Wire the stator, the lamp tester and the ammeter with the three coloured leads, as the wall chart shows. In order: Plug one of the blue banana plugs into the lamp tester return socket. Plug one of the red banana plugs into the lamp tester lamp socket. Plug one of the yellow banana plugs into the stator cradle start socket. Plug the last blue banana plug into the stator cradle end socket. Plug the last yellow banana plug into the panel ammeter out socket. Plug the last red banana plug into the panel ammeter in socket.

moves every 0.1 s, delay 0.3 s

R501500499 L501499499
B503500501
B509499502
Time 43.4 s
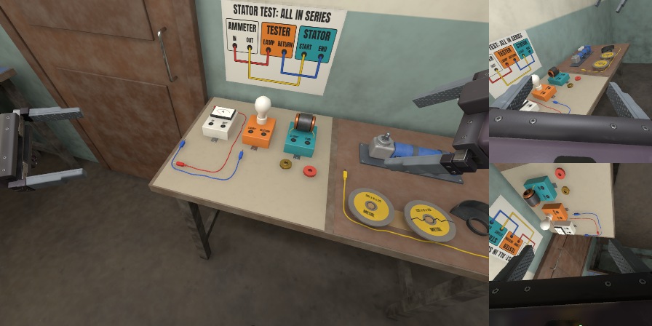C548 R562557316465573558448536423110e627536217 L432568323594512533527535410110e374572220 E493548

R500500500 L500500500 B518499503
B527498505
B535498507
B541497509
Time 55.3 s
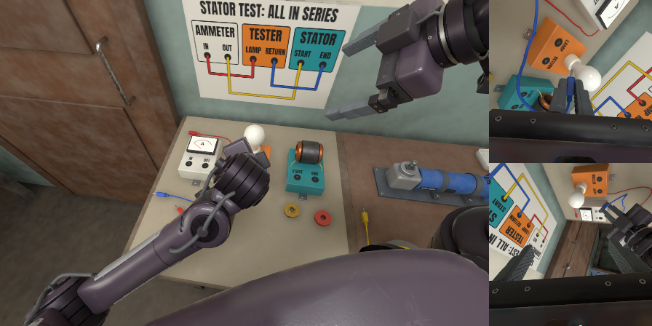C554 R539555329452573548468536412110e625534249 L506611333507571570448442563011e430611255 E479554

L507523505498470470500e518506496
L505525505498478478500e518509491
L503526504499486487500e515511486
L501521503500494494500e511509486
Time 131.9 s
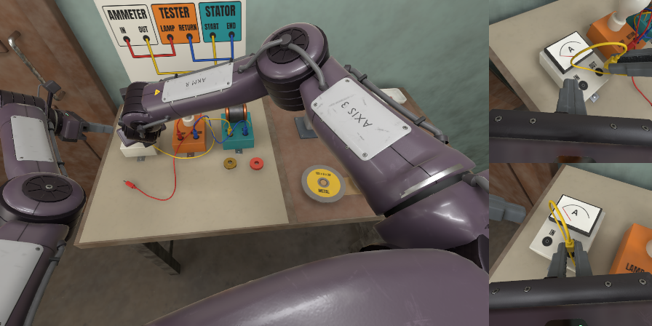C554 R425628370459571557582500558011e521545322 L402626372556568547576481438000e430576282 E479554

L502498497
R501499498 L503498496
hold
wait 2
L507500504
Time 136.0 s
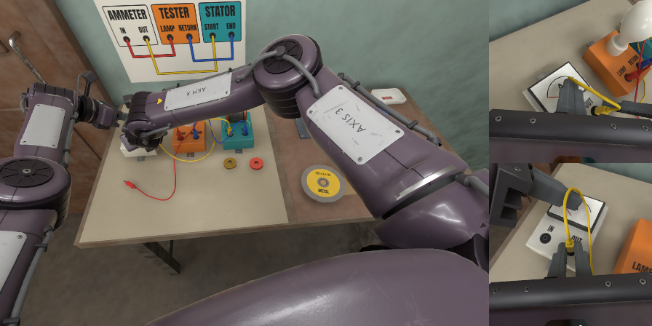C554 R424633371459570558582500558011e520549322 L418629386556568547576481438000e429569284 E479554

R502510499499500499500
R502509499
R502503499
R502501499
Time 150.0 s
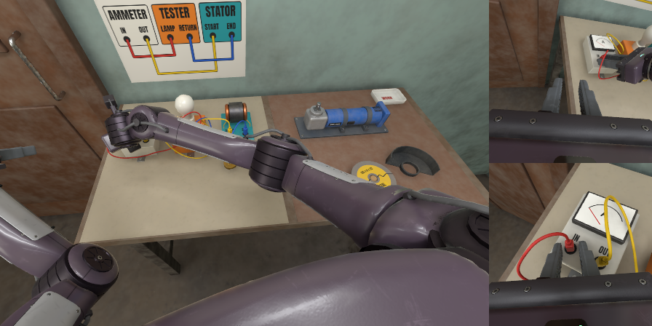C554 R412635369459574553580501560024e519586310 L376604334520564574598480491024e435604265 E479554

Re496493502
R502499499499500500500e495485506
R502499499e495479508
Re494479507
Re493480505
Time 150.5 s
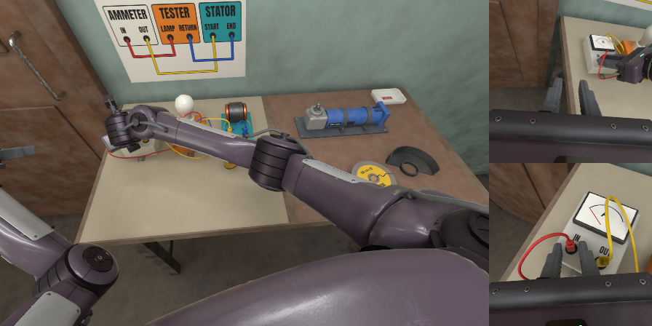C554 R412634369459574553580501560024e518585311 L376604334520564574598480491024e435604265 E479554

Re493479504
Re492478503
Re491481501
Re490482499
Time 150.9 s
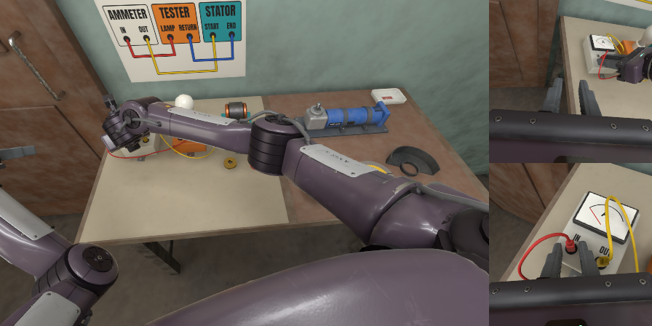C554 R412634369459574553580501560024e517576315 L376604334520564574598480491024e435604265 E479554

R502498498e492484499
R504496496e497490501
R506492493
R510485489
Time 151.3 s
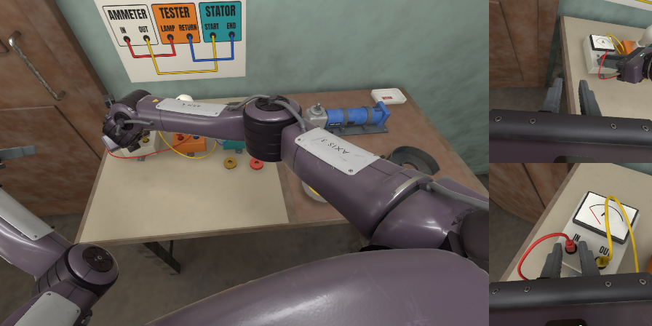C554 R412635369459574553580501560024e514566316 L376604334520564574598480491024e435604265 E479554

R513477485
R518471480
R522466476
R526467473e522490511
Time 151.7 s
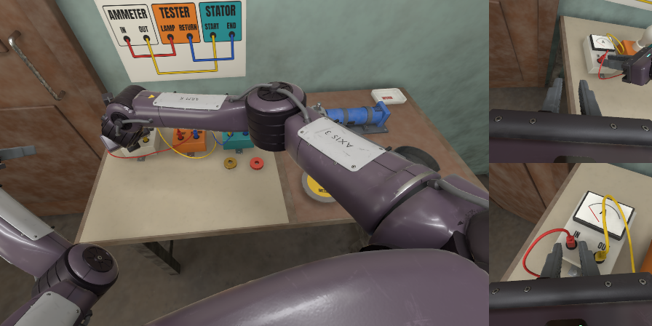C554 R415630366459574553580501560024e520563320 L376604334520564574598480491024e435604265 E479554

R530471472501500500500e523491510
R536475475e527494510
R542480479501501501500e531493509
R546485484e534492507
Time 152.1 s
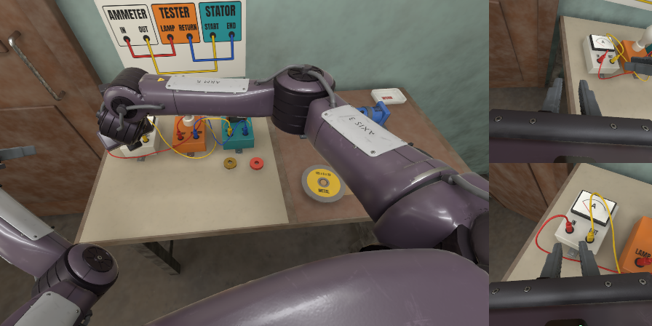C554 R425616355459574553580501560024e531559325 L376604334520564574598480491024e435604265 E479554

R549489489501500500500e539494506
R549491493501500500500e541497503
R550492496501501501500e545498501
R551493498
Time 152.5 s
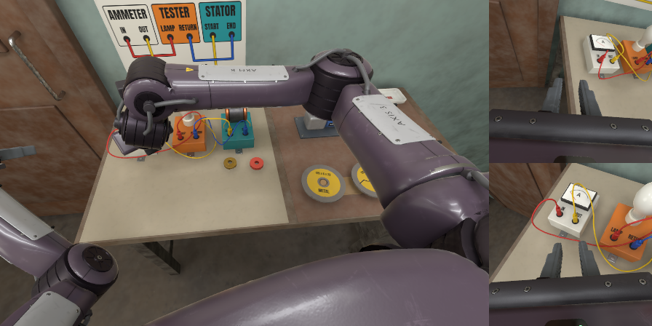C554 R440608347458572555580501560024e542556329 L376604334520564574598480491024e435604265 E479554

R550494500
R548495502501501500500
R544496503501501501500
R538496503501500501500
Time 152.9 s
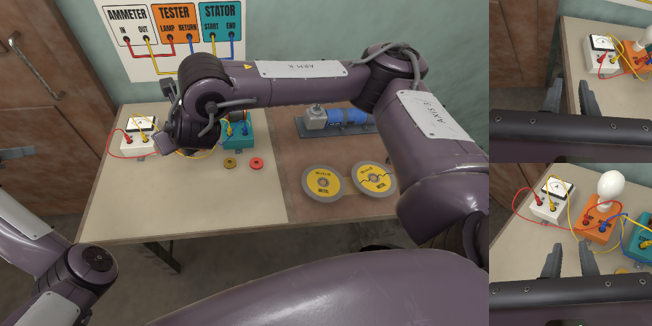C554 R462605345457571556580501560024e562554329 L376604334520564574598480491024e434604265 E479554

R534497503
R531497504
R530497504501501500500
R530497505
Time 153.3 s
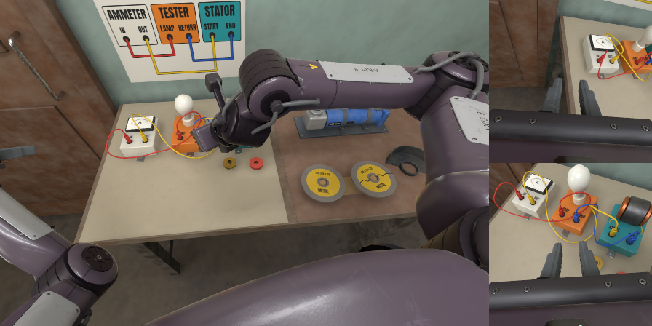C554 R483603347457570557581501559024e588555321 L376604334520564574598480491024e434604265 E479554

R530497505501500501500
R531497506
R534496507
R539496510501500501500
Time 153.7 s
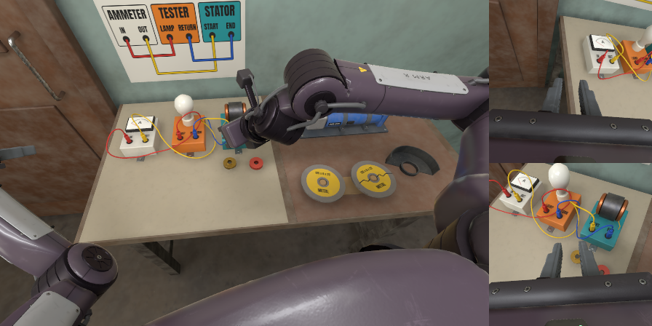C554 R496602349457569558581501559024e603555311 L376604334520564574598480491024e434604265 E479554

R541496511
R539495512
R532496511
R521497508 L499500499
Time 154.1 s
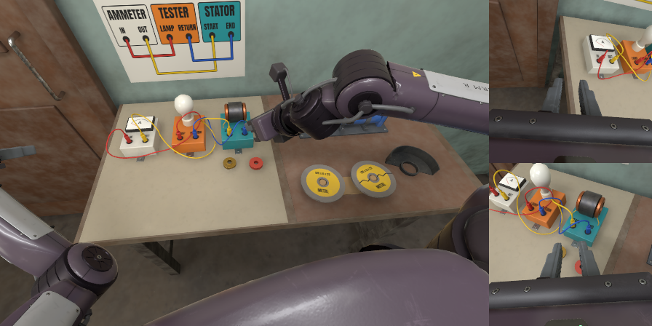C554 R510601353456568559581501559024e615553298 L376604334520564574598480491024e434604265 E479554

R512498504500501500500
R505499501
hold
hold
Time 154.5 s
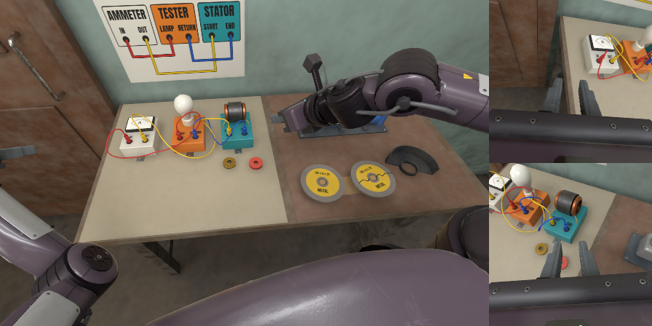C554 R524599358456568559581501559024e622549284 L375604334520564574598480491024e433604265 E479554

hold
hold
R498500499
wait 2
R499499498
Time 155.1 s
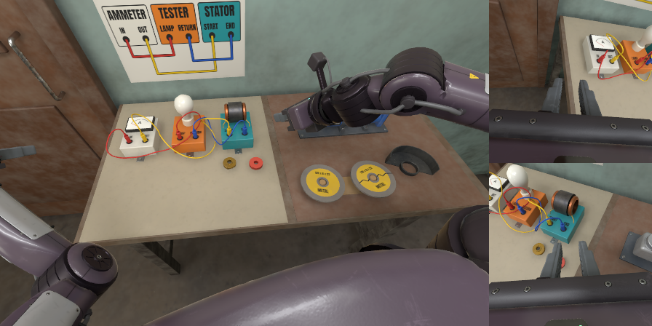C554 R525599358456568559581501558024e623549283 L375604334520564574598480491024e434604265 E479554

hold
hold
hold
hold
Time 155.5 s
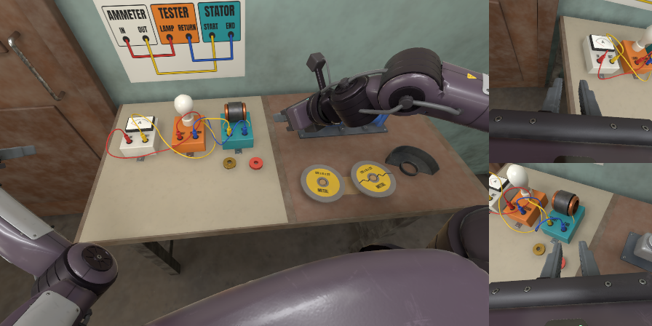C554 R525599358456568559581502558024e623549283 L375604334520564574598480491024e434604265 E479554

hold
hold
hold
hold
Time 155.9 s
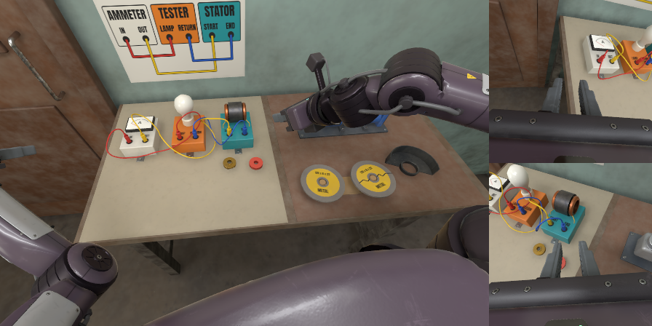C554 R525599358456568559581502558024e623549283 L375604334520564574598480491024e434604265 E479554

hold
hold
hold
hold
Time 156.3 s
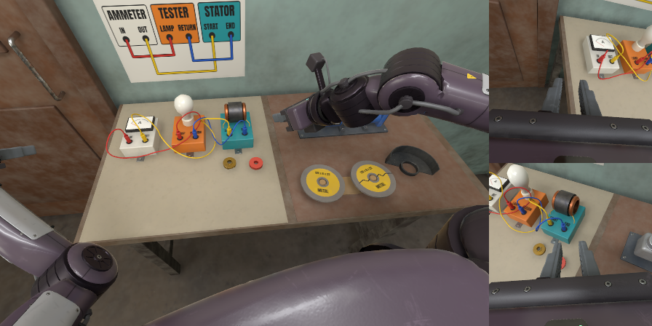C554 R525599358456568559581502558024e623549283 L375604334520564574598480491024e434604265 E479554

done
